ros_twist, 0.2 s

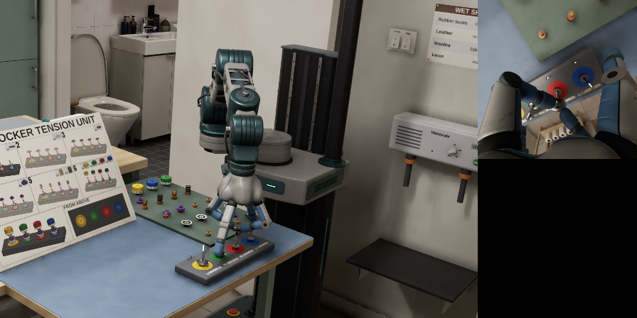R 538 234 58, 0 0 -100, -24 97 0, 16, tips 0 -17 127, 110 0 149, 0 18 128, -109 0 150. Base. Camera 1753 1059 722, -78 -54 -31, -59 80 9

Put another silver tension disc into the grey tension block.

twist: {linear: {x: 0.000, y: 0.001, z: -0.012}, angular: {x: 0.00, y: 0.00, z: 0.00}}
gripper: {position: 0.001}
thumb: {thumb_x: 0.000, thumb_y: 0.000, thumb_z: 0.000}
index: {index_x: 0.000, index_y: 0.000, index_z: 0.000}
middle: {middle_x: 0.000, middle_y: 0.000, middle_z: 0.000}
ring: {ring_x: 0.000, ring_y: 0.000, ring_z: 0.000}
cmd_vel: {linear: {x: 0.000, y: 0.000}, angular: {z: 0.00}}
